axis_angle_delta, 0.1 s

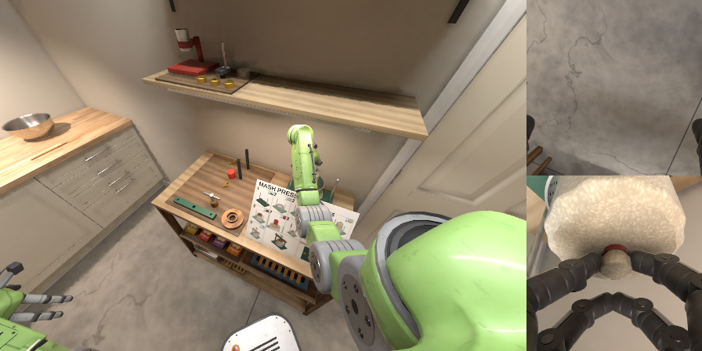R 613 -480 1097, 13 -50 -86, 97 26 0, 17, tips 18 -15 146, 18 18 146, -18 3 145, -18 -6 145. L 421 539 1077, 27 6 -96, -49 -85 -19, 126, tips 18 74 147, 18 -74 147, -18 -74 147, -18 74 147. Base. Head -21 46. Camera 110 -29 1679, 65 -25 -72, -36 -93 0

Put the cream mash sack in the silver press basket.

right position: 0.0 0.1 0.2; rotation: 1.00 0.06 -0.05 0.1; gripper: 0.2; thumb: 0.0 2.8 -1.6; index: 0.0 -4.1 -2.6; middle: 0.0 -3.8 -3.1; ring: 0.0 3.8 -2.9
left position: 0.0 0.0 0.0; rotation: -0.88 0.47 -0.01 0.1
base: 0.0 0.0 0.0
